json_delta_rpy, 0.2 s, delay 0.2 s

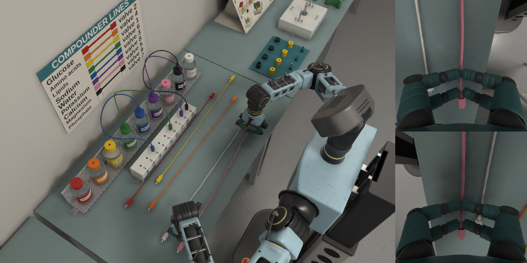R 362 -182 25, 0 0 -100, 100 5 0, 0, tips 19 -6 109, 19 8 109, -19 9 109, -19 -9 109. L 343 337 25, 0 0 -100, -100 -3 0, 0, tips 19 7 109, 19 -8 109, -19 -9 109, -19 9 109. Base. Camera 109 665 1281, 29 -48 -83, -85 -53 1

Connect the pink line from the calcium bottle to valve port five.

{"right": {"position": {"x": 17.7, "y": -1.6, "z": 20.2}, "rotation": {"roll": 4.3, "pitch": -4.2, "yaw": -4.8}}, "left": {"position": {"x": 18.3, "y": -9.1, "z": 20.1}, "rotation": {"roll": -4.2, "pitch": -4.1, "yaw": 4.5}}}
